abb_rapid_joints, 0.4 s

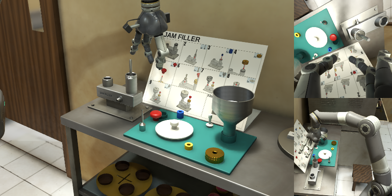R joints 17 25 20 85 -25 76 -115, 670 8 216, 12 9 -99, -13 99 7, 35, tips 0 -30 176, 30 112 168, 0 28 178, -30 119 162. Torso joints 660. Base. Camera 261 -991 562, 32 85 -41, 93 -36 -1
MoveAbsJ [16.6,25.2,20.3,85.4,-25.1,75.5,-115.4], vmax, fine, tool0;
g_MoveTo 35.0;
Set_thumb [0.0,-30.1,175.8];
Set_index [30.3,111.6,167.8];
Set_middle [0.0,28.2,178.1];
Set_ring [-30.3,118.8,161.6];
Set_torso [659.8];
Set_base [0.0,0.0,0.0];

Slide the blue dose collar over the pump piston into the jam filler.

MoveAbsJ [14.3,44.3,19.9,62.0,-40.2,94.3,-146.7], vmax, fine, tool0;
g_MoveTo 36.5;
Set_thumb [0.0,-30.1,175.1];
Set_index [30.3,121.3,159.3];
Set_middle [0.0,28.9,178.2];
Set_ring [-30.3,124.1,157.1];
Set_base [0.1,0.0,0.0];
